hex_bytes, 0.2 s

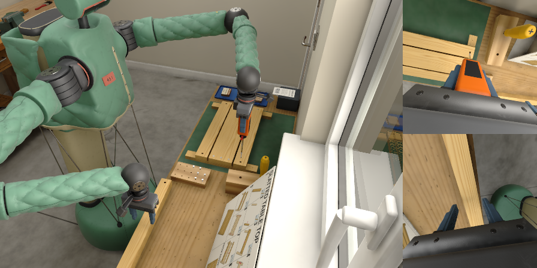R -201 930 664, 0 100 0, -96 0 27, 57. L 167 773 982, 2 100 0, -32 0 -95, 42. Base. Camera 1009, 0 64 77, 100 0 0

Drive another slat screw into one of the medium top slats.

8008008008008008007C4800800800800800800B53800800800
